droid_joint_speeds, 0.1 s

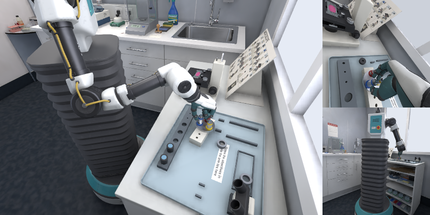R joints 1 24 107 25 -70 0, 454 -333 906, 0 -1 -100, 99 12 0, 23, tips 15 28 124, 24 66 125, 6 66 125, -10 41 63, -22 40 57. Torso joints 449. Base. Camera 224 -801 1382, 11 76 -65, 99 -16 -3

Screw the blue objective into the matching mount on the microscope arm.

[0.44, 0.38, -0.51, 1.61, -0.48, -2.12, 0.76, 0.000, 0.000, 0.000, 0.000, 0.000, 0.000, 0.000, 0.000, 0.000, 0.000, 0.000, 0.010, 0.000, 0.000, 0.000, 0.000, 0.000, 0.000, 0.00]
